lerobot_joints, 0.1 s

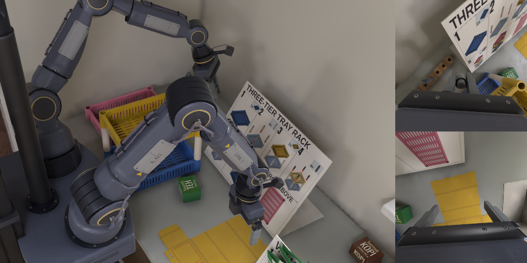R joints 0 33 -23 109 -12 34 -1, 418 -327 107, 0 0 -100, -15 -99 0, 110. L joints 0 45 17 76 -25 51 -27, 609 88 222, 22 -26 -94, -77 -64 0, 22. Torso joints 511. Base. Camera -212 -965 1238, 43 61 -67, 83 -55 4
{"right_j1.pos": -0.3, "right_j2.pos": 32.8, "right_j3.pos": -23.3, "right_j4.pos": 109.1, "right_j5.pos": -11.8, "right_j6.pos": 34.2, "right_j7.pos": -0.6, "right_grip.pos": 100, "left_j1.pos": 0.2, "left_j2.pos": 45.3, "left_j3.pos": 17.5, "left_j4.pos": 75.9, "left_j5.pos": -24.8, "left_j6.pos": 50.6, "left_j7.pos": -27.5, "left_grip.pos": 20, "t1.pos": 511.1, "forward.pos": 0.0, "left.pos": 0.0, "turn_left.pos": 0.0}

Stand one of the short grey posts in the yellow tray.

{"right_j1.pos": -0.3, "right_j2.pos": 32.8, "right_j3.pos": -23.4, "right_j4.pos": 109.1, "right_j5.pos": -11.8, "right_j6.pos": 34.1, "right_j7.pos": -0.5, "right_grip.pos": 100, "left_j1.pos": -4.3, "left_j2.pos": 36.1, "left_j3.pos": 15.3, "left_j4.pos": 85.3, "left_j5.pos": -24.4, "left_j6.pos": 49.4, "left_j7.pos": -16.5, "left_grip.pos": 0, "t1.pos": 511.0, "forward.pos": 0.1, "left.pos": 0.0, "turn_left.pos": 0.0}
